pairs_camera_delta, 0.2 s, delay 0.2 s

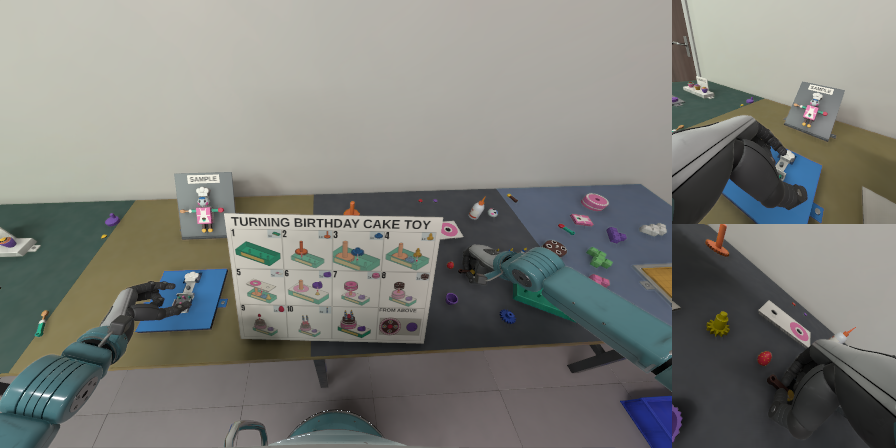R 373 139 695, -5 66 75, 5 -74 67, 0, tips 18 35 106, 19 56 107, 6 44 69. L -351 157 535, 47 2 88, 77 48 -42, 33, tips 15 -13 125, 15 -80 126, 6 -44 74. Base. Head 0 48. Camera 605, 0 -67 -74

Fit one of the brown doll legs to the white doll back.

R: position x=-1 y=-22 z=-28 rotation rx=+0.4 ry=-2.5 rz=+7.0 grip=-1 thumb thumb_x=+0 thumb_y=+2 thumb_z=+0 index index_x=+0 index_y=-2 index_z=-1 middle middle_x=+0 middle_y=+0 middle_z=+0 | L: position x=+0 y=+0 z=+0 grip=+1 thumb thumb_x=+0 thumb_y=+0 thumb_z=+0 index index_x=+0 index_y=+0 index_z=+0 middle middle_x=+0 middle_y=+0 middle_z=+0 | base forward=+0 left=+0 turn_left=+0.0 | head pan=+0.1 tilt=+0.0
